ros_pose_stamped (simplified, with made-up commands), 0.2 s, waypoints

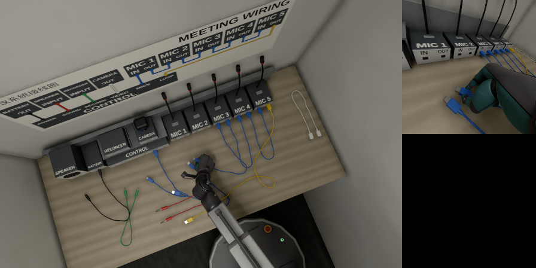R 729 68 16, 27 22 -94, 58 -82 -3, 0, tips 16 36 120, 16 62 122, 7 32 74, -8 28 69, -16 29 61. Base. Camera 611 104 1404, 17 -7 -98, -42 -91 0
pose: {position: {x: 0.7291, y: 0.0677, z: 0.0164}, orientation: {x: -0.939, y: -0.296, z: -0.162, w: 0.066}}
gripper: {position: 0.0000}
thumb: {thumb_x: 0.0155, thumb_y: 0.0363, thumb_z: 0.1205}
index: {index_x: 0.0164, index_y: 0.0619, index_z: 0.1221}
middle: {middle_x: 0.0068, middle_y: 0.0318, middle_z: 0.0739}
ring: {ring_x: -0.0077, ring_y: 0.0280, ring_z: 0.0694}
little: {little_x: -0.0161, little_y: 0.0293, little_z: 0.0615}
base: {forward: 0.0000, left: 0.0000, turn_left: 0.000}

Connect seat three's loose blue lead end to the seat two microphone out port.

pose: {position: {x: 0.7312, y: 0.0615, z: 0.0345}, orientation: {x: -0.946, y: -0.271, z: -0.164, w: 0.061}}
thumb: {thumb_x: 0.0194, thumb_y: 0.0611, thumb_z: 0.1078}
index: {index_x: 0.0208, index_y: 0.0350, index_z: 0.1117}
middle: {middle_x: 0.0067, middle_y: 0.0319, middle_z: 0.0742}
ring: {ring_x: -0.0080, ring_y: 0.0281, ring_z: 0.0668}
little: {little_x: -0.0150, little_y: 0.0293, little_z: 0.0637}
base: {forward: 0.0003, left: -0.0001, turn_left: 0.000}
